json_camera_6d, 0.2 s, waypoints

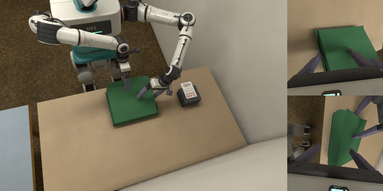R -114 -92 1056, -4 58 82, 31 78 -54, 128. L 23 3 1102, -50 46 74, -82 4 -58, 118. Base. Camera 1959, 10 -40 -91
{"right": {"position": [-0.114, -0.092, 1.056], "rotation": [0.950, -0.233, 0.209, 0.310, 0.784, -0.537], "gripper": 0.128}, "left": {"position": [0.023, 0.003, 1.102], "rotation": [0.294, 0.888, -0.354, -0.816, 0.040, -0.576], "gripper": 0.118}, "base": [0.000, 0.000, 0.000]}

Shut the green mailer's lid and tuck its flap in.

{"right": {"position": [-0.114, -0.091, 1.056], "rotation": [0.950, -0.233, 0.209, 0.310, 0.785, -0.537], "gripper": 0.100}, "left": {"position": [0.021, 0.007, 1.110], "rotation": [0.293, 0.888, -0.355, -0.819, 0.041, -0.573], "gripper": 0.118}, "base": [0.000, 0.000, 0.000]}
